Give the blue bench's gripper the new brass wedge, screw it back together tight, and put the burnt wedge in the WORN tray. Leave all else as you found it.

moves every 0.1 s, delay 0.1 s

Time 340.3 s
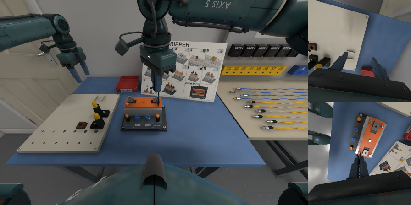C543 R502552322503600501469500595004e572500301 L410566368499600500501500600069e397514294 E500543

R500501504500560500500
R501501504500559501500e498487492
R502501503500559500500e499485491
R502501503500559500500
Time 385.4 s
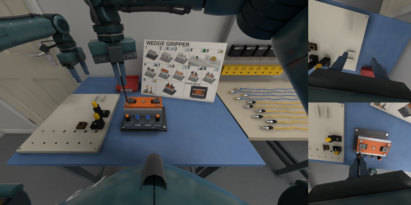C543 R473548325502600496584500554004e541496298 L410566368499600500501500600069e397514294 E500543

R498499497500445500500
R499500497500445500500
R500500497500444499500e501505503
R500500496500444500500
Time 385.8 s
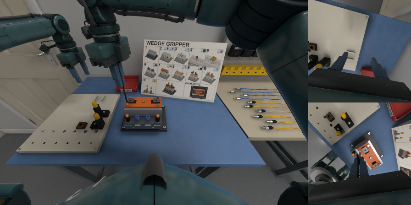C543 R472548324504600499517500599004e541500300 L410566368499600500501500600069e397514294 E500543

R500500496500445500500
R501500497500445500500
R502500498500445500500
R503500498500445500500
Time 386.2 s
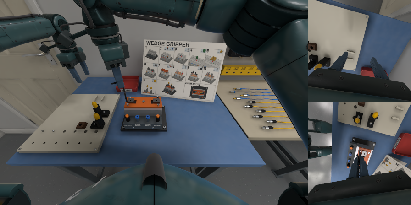C543 R473548322503600502438500578004e543503303 L410566368499600500501500600069e397515294 E500543

R503500498500445500500
R503500499500444499500e508506503
R503501500500444499500
R503500500500449500500
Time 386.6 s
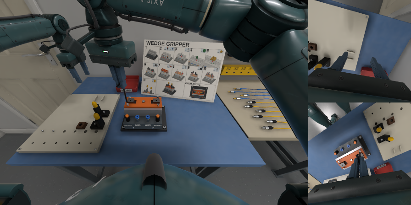C543 R474548321500600504400500506004e546507305 L410566368499600500501500600069e397515294 E500543

R502500500500468500500
hold
R499500500500498500500
hold
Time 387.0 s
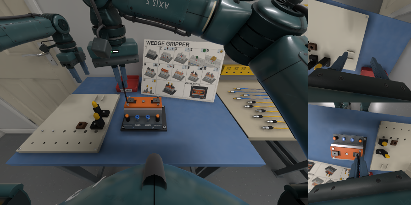C543 R475548322499600504405500468004e547508306 L410566368499600500501500600069e397514294 E500543

hold
R500503499500498500500
R500506499501496500500
R501506500
